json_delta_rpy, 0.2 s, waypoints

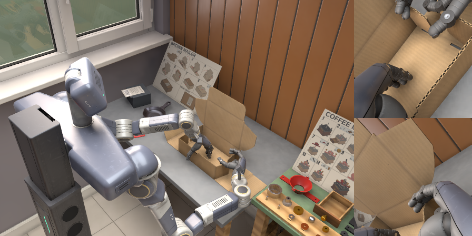R 582 -188 87, 15 98 -13, 99 -14 6, 55, tips 15 11 124, 24 83 125, 9 79 124, -10 40 66, -21 39 60. L 534 -69 31, -22 9 -97, -90 38 23, 96, tips 16 9 123, 21 -106 124, 4 -106 125, -12 -107 122, -28 -103 103. Base. Camera -392 -818 1175, 57 55 -61, 70 -72 1

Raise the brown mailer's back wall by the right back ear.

{"right": {"position": {"x": 0.9, "y": 3.2, "z": -11.3}, "rotation": {"roll": 0.4, "pitch": 0.8, "yaw": 0.3}, "grip": 0.37, "thumb": {"thumb_x": 1.0, "thumb_y": 17.0, "thumb_z": -2.0}, "index": {"index_x": 0.0, "index_y": -7.0, "index_z": 0.0}, "middle": {"middle_x": -3.0, "middle_y": -6.0, "middle_z": -1.0}, "ring": {"ring_x": 0.0, "ring_y": 0.0, "ring_z": -3.0}, "little": {"little_x": 0.0, "little_y": 0.0, "little_z": -3.0}}, "left": {"position": {"x": -1.6, "y": 2.6, "z": -11.1}, "rotation": {"roll": 1.1, "pitch": 2.4, "yaw": 0.4}, "thumb": {"thumb_x": 0.4, "thumb_y": -1.0, "thumb_z": 0.3}, "index": {"index_x": 0.5, "index_y": -0.3, "index_z": 0.0}, "middle": {"middle_x": -1.0, "middle_y": -2.7, "middle_z": 0.1}, "ring": {"ring_x": -0.1, "ring_y": 0.6, "ring_z": 0.2}, "little": {"little_x": 0.0, "little_y": -1.0, "little_z": -0.3}}, "base": {"forward": 0.1, "left": -0.1, "turn_left": 0.0}}
